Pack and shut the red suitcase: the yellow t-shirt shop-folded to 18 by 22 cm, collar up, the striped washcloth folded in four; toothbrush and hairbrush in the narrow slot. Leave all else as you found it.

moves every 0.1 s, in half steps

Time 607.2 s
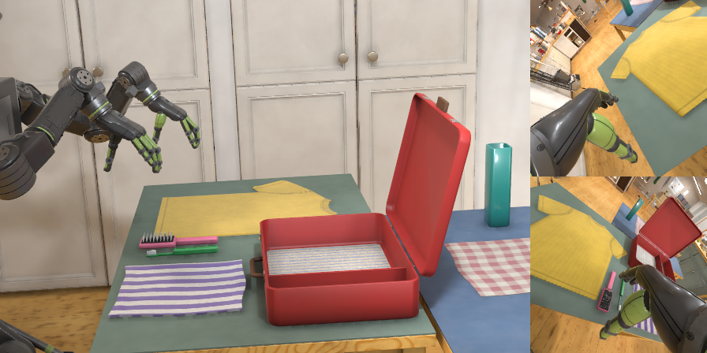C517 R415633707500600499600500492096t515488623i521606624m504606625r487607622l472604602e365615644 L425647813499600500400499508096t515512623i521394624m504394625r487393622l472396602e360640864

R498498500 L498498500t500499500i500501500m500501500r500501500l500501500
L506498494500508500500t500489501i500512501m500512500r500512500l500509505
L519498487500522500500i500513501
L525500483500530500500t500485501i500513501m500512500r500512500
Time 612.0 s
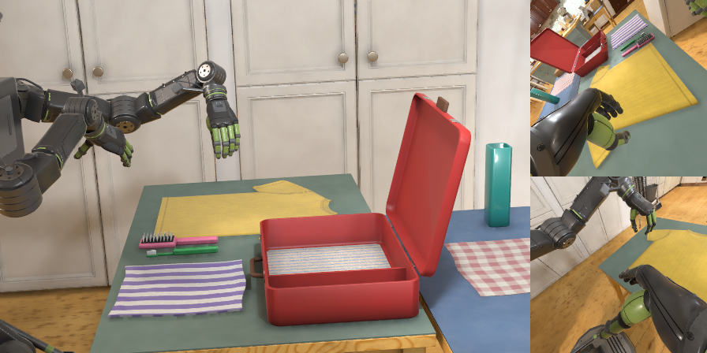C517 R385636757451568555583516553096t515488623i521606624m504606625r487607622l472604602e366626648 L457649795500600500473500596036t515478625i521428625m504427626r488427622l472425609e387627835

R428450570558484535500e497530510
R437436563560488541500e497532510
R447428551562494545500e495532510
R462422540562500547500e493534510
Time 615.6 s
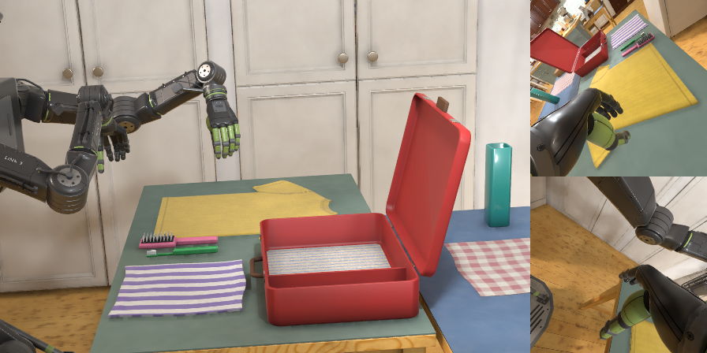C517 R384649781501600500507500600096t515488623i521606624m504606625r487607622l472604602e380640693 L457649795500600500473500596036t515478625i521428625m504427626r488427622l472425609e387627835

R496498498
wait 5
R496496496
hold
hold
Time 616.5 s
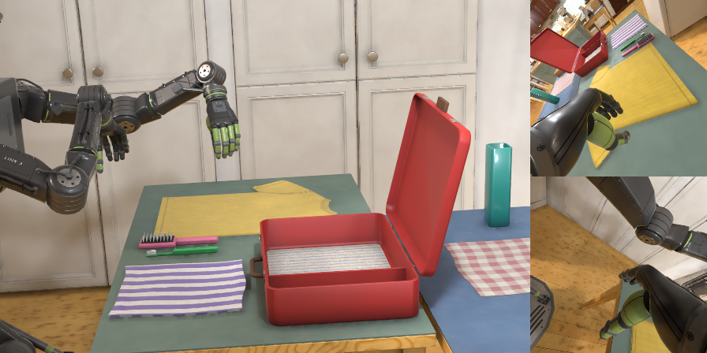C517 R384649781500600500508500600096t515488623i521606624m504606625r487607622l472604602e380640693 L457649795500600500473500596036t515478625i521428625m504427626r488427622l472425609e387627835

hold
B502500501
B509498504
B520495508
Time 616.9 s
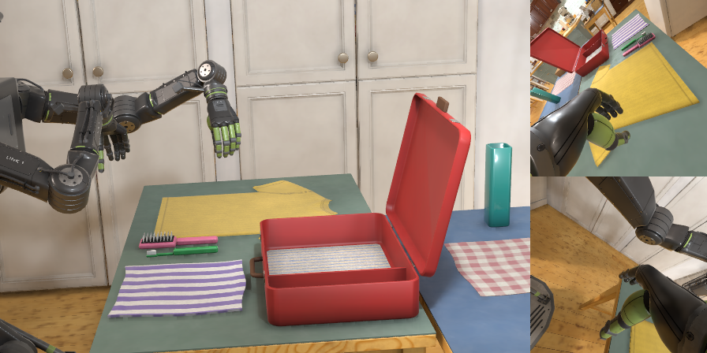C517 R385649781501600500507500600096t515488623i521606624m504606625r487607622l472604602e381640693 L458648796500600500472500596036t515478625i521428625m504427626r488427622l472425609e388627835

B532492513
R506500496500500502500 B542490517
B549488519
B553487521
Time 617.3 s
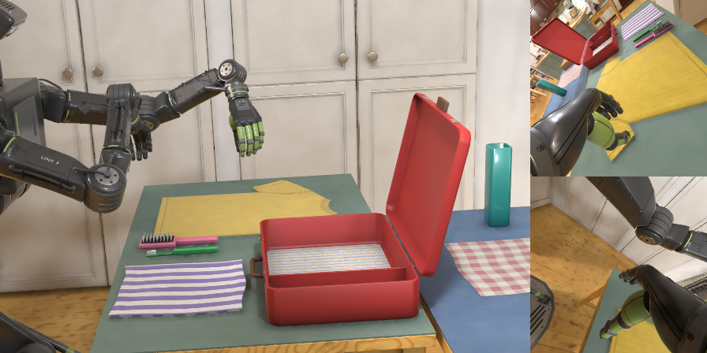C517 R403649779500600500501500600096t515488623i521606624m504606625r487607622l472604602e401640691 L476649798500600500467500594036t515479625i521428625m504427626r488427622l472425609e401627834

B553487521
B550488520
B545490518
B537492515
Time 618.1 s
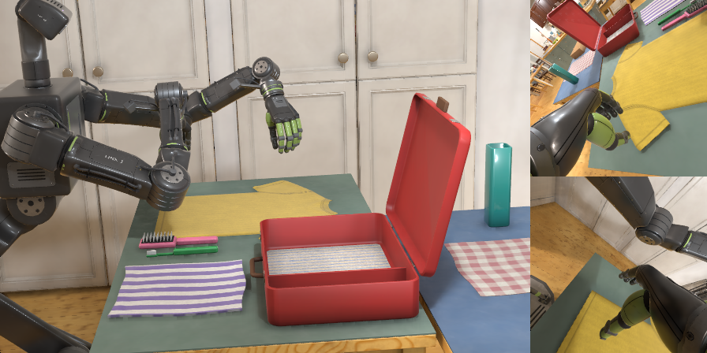C517 R427649779500600500494500600096t515488623i521606624m504606625r487607622l472604602e435640691 L498649803500600500460500592036t515479625i521428625m504427626r488427622l472425609e423628834

hold
hold
hold
hold
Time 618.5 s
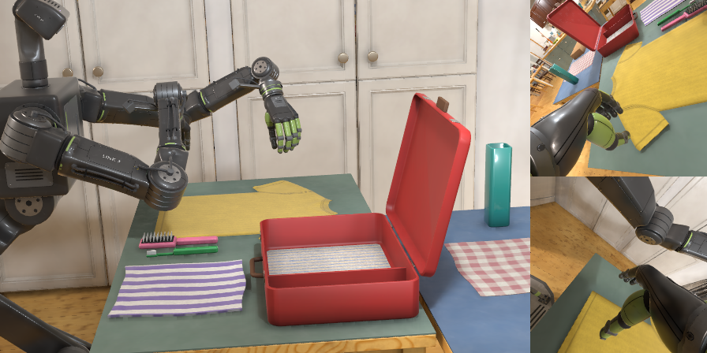C517 R427649779500600500494500600096t515488623i521606624m504606625r487607622l472604602e435640691 L498649803500600500460500592036t515479625i521428625m504427626r488427622l472425609e423627833

hold
hold
hold
hold
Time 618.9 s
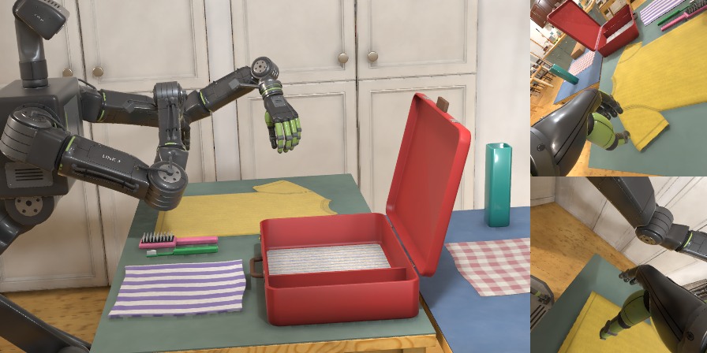C517 R427649779500600500494500600096t515488623i521606624m504606625r487607622l472604602e435640691 L498649803500600500460500592036t515479625i521428625m504427626r488427622l472425609e423627834

R498510498t500510501i500490501m500489500r500489500l500492504 L498508498500498500500
R496520499t500511501i500488501m500488500r500488500l500491505 L500520500500496500500
R494524499t500513501i500486501m500488500r500489500 L500524502
R494524499t500512500i500489500m500488500r500488500l501493503 L498522502500496500500
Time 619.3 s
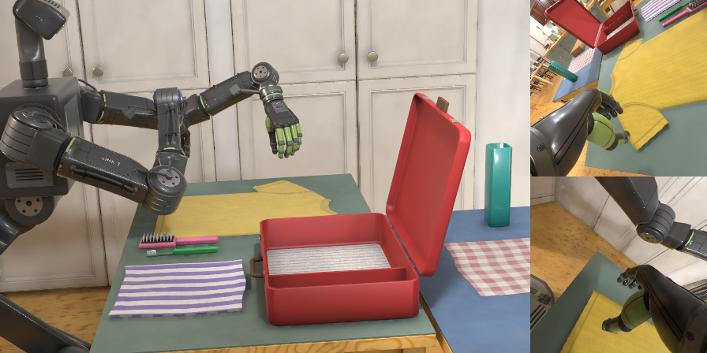C517 R426653779500600500494500600077t515500624i521592626m504594625r488594622l472596607e434642690 L498653803500600500458500591036t515479625i521428625m504427626r488427622l472425609e422629834

R494524499t500512500i500488500m500488500r500488500l501491503 L498524500
R494524499t500512500i500490500m500488500r500488500l501490502 L500524500500496498500
R494524499t500512500i500489500m500488500r500488500l500488501 L500522500500496498500
R494524499t500511500i500490500m500489500r500489500l500489500 L500522500500496500500
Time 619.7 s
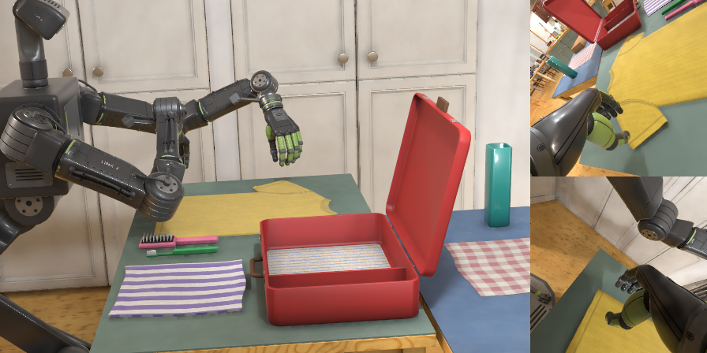C517 R425659779500600500494500600048t515515625i521578626m504578625r488579622l473582609e432645689 L498659804500600500455500589036t515479625i521428625m504427626r488427622l472425609e420633834

R496524499t500508500i500495500m500495500r500495500l500491500 L500522502500496500500
R496524499t500502500i500496500m500496500r500496500l500496500 L498524500500496500500
R494524499t500498500m500499500l500498500 L498524500500496500500
R494524499t500504499i500495499m500497499 L500522502502496500500
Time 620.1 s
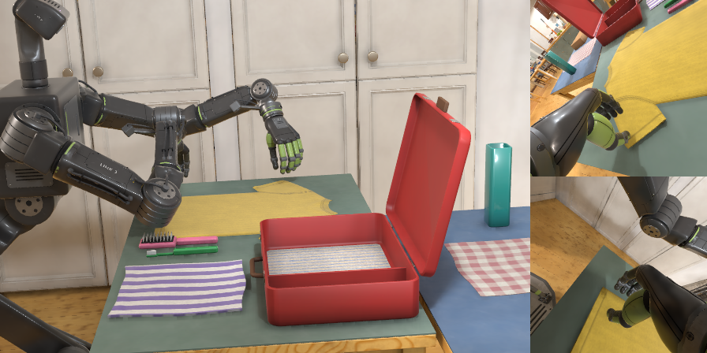C517 R425664780500600500494500600039t515519625i521573626m504573625r488573622l473576609e431648688 L498664804500600499453500588036t515479625i521428625m504427626r488427622l472425609e419636835

R494524499t500502500i500499500m500499500 L500524502502496500500
R496522499t500506499i500497499m500498499 L500524500500496500500
R498520498t500499500i500502500m500501500 L498518498
R498516498t500499500 L498514498
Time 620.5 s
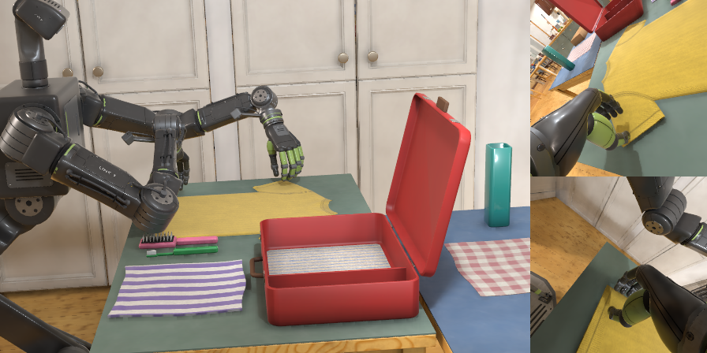C517 R424670780500600500494500600034t515523624i521571625m504572625r488573622l473575609e429651687 L499670804500600500451500587036t515479625i521428625m504427626r488427622l472425609e418638835

R498514498m500501501 L498514498
R498512498 L498512500
R498506498 L498506500
L498500498
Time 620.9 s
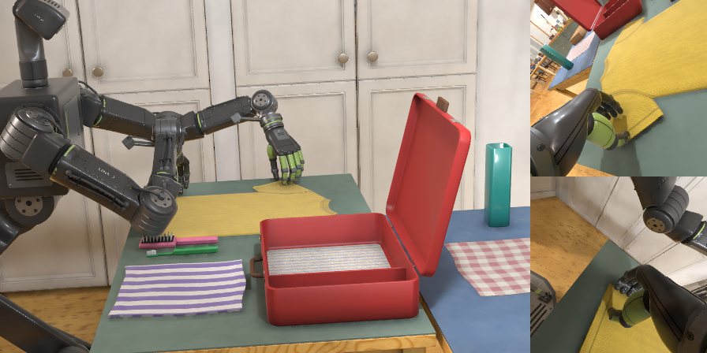C517 R424672779500600500494500600036t515521624i521572625m504573626r488573622l473575609e428653686 L499672805500600500451500587036t515479625i521428625m504427626r488427622l472425609e418640834

hold
R498498500
hold
hold
R498498498 L498496498
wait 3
R498502498 L498500498
R498506498 L498504498
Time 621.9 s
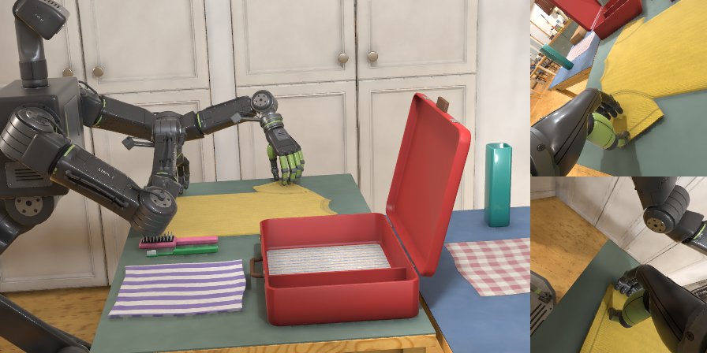C517 R424673780500600500494500600036t515521624i521572625m504573626r488573622l473575609e428653686 L499672804500600500451500587036t515479625i521428625m504427626r488427622l472425609e418640834

hold
hold
hold
R498500500 L498500498
R498504500 L498504498
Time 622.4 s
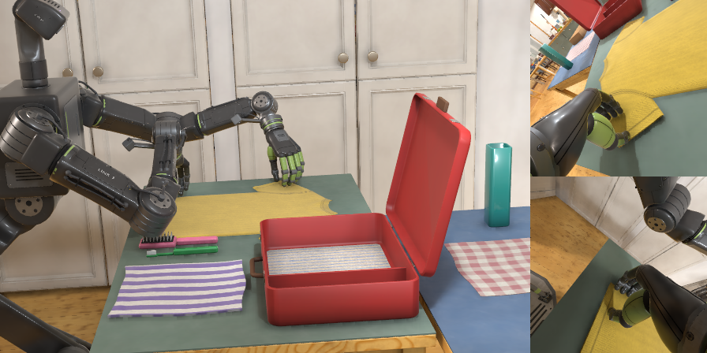C517 R424674780500600500494500600036t515521624i521572625m504572625r488573622l473575609e428653686 L499673804500600500451500587036t515479625i521428625m504427626r488427622l472425609e418640834

hold
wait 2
L498498500
L498500500
hold
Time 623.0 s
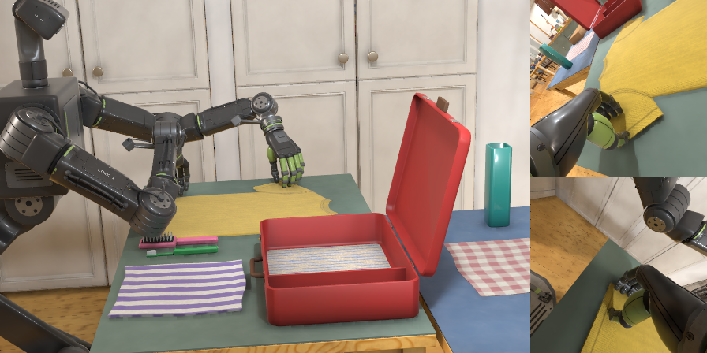C517 R424674780500600500494500600036t515521625i521572625m504572625r488573622l473575609e427653686 L499674804500600500451500587036t515478625i521428625m504427626r488427622l472425609e417640834

hold
Rt500501501
Rm500501500
L498500498t499500500
hold
L498500500
Lm500501500
Rt500500499
Lt500501499m500501499
hold
Rm500499500 L498502500
L498504498t500501500
Rt500501500 Lm500499500r500504500l500504500
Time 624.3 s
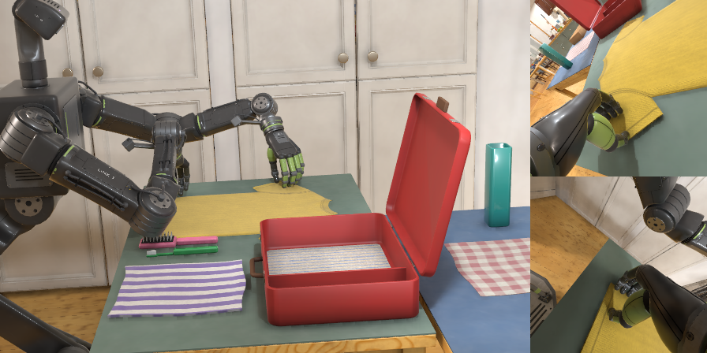C517 R424674780500600500494500600036t515521624i521572625m504572625r488573622l473575609e427653686 L499674804500600500451500587036t515479624i521428625m504428625r488427622l472425609e417640834

L498502500t500496500i500503499m500501500r500506500l500506500
Lt501491499i500505499
Lt501490499i500506499m500502500
Lm500502500r500502500l500502500
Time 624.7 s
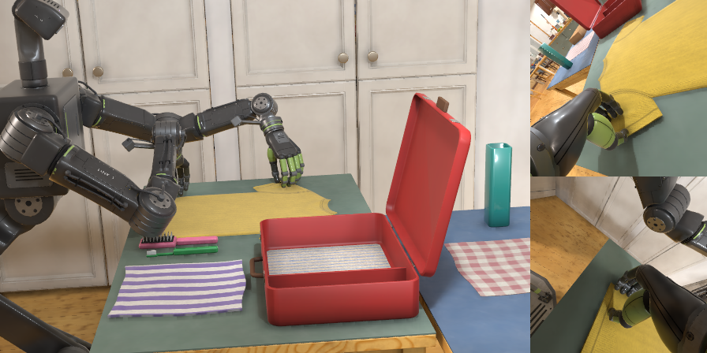C517 R424674780500600500494500600036t515521624i521572625m504572625r488573622l473575609e427653686 L499674804500600500451500587027t516473623i521432625m504429624r488433622l472431609e417640834

Rm500501500 Lt500498500m500502500r500502500l500503500
Lt500502500i500501500r500503500
Rt500501501 Lt499503501l500503500
Rt500505500i500496500m500495500r500495500l500496500 Lt500499500i500503500m500502500r500502500
Lt501487496i500509498m500505499
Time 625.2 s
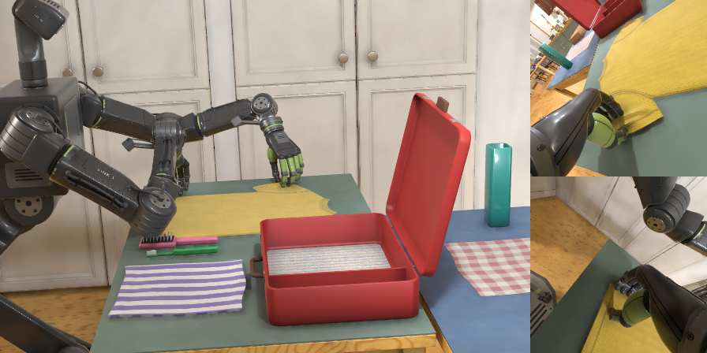C517 R424674780500600500494500600035t515522625i521572625m504572625r488572622l473575609e428653686 L499674804500600500451500587023t516471623i521434625m504431624r488436622l472434609e417640834

Rt500506500i500496500r500495500l500496500 Lt503474490i499516496m500509498r500501500
Ri500496500m500495500r500495500l500496500 Lt503470487i499517494m500509497r500502500l500501500
Rt500504500i500496500m500495500r500495500l500495500 Li499513495m500508498r500503500l500503500
Rt500505500i500496500m500495500r500495500l500495500 Lt502482492i500514495m500506499r500504500l500504500
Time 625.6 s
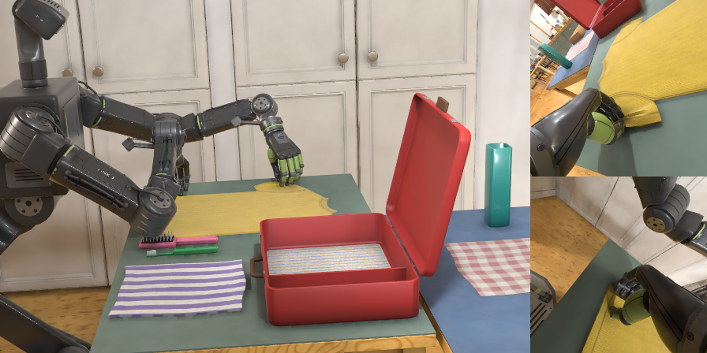C517 R424674780500600500494500600025t515526625i521566625m504565625r488565622l473569609e428653686 L498675804500600500451500587000t517455618i520440623m504440622r488438622l472436609e417641834

Rt500506500i500496500m500495500r500494500l500495500 Li500516495l500504500
Rt500506500i500496500m500495500r500494500l500495500 Lt502482491i500517494m500506499r500503500l500504500
Rt500506499i500496500m500495500r500494500l500495500 Lt502480490i499519493m500507498r500504500l500504500
Rt500507499i500496500m500495500r500494500l500494500 Lm501507498r500504500
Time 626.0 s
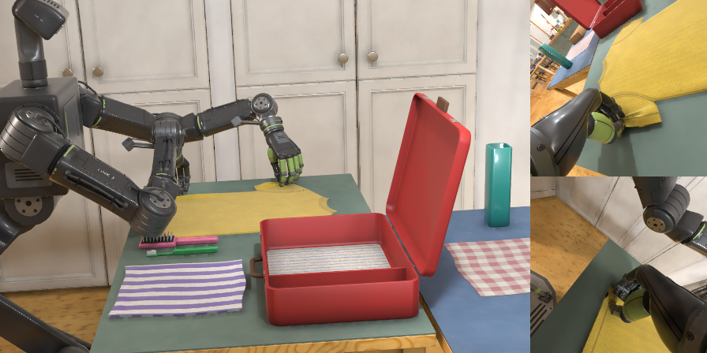C517 R424674780500600500494500600016t515529625i521562625m504560625r488559622l472563609e428653686 L499674804500600500451500587000t517454619i522441624m504442623r488442622l472440610e417641834

Ri500496500m500495500r500494500l500494500 Li498519493m501507498l501502500
Rt501505500i500496500m500495500r500494500l500494500 Lt502478488i498520492m501507497r500502500l501502500
Rt501505500i500496500m500495500r500494500l500494500 Lm500508497r500502500l500502500
Rt501505500i500495500m500495500r500494500l500494500 Lt503477488i499521492r500502500l500502500
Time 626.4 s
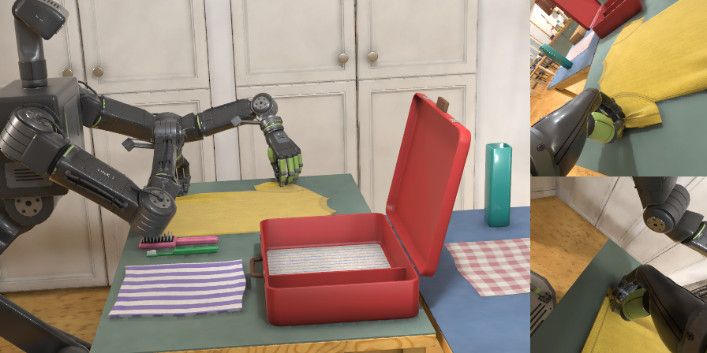C517 R424674780500600500494500600005t514534625i521556625m504554626r487551622l472555610e428653686 L499674804500600500451500587000t517454620i522441625m504443624r488446622l473444610e417640834

Rt501506500i500495500m500494500l500494500 Lm500508497
Rt500507500i500495500m500494500 Lt503477488m500508497r500502500l500502500
Rt500503499i500494499r500499499 Lt503477488m501510497r500502500l500502500
Ri500494499 Li491515493m501510496r500502500l500502500
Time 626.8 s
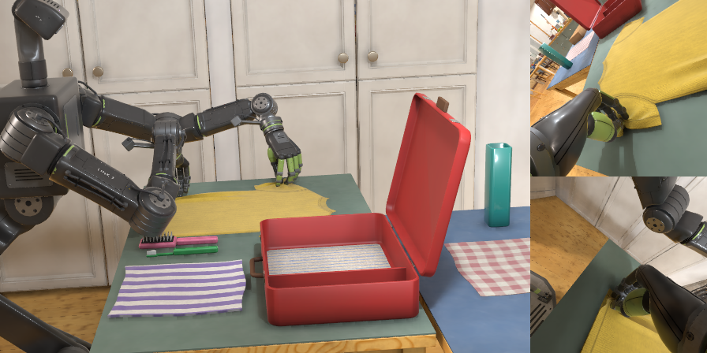C517 R424673780500600500494500600000t514536626i521553626m504549627r487547622l472549610e428653686 L498674804500600500451500587000t517452620i529447624m504444624r488448622l472446610e417640834

Rt501515496i500494498m500495498 Lt503477487r500502500l500502500
Rt503529489i499488494m501492495 Lt503477487i493517492m500511495
Rt505541480i498482490m501489493 Li499521491
Rt506542478i497480490m501488493
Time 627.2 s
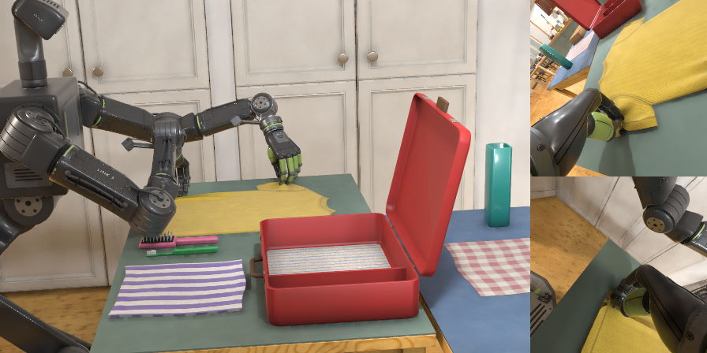C517 R424673780500600500494500600000t515538625i522551625m505549626r487547621l472549610e428653686 L498674804500600500451500587000t512451620i518444625m503442626r488450622l472448610e417640834

Lr500501500l500501500
Lt507476487i500521490
Li500521490m502513494
hold
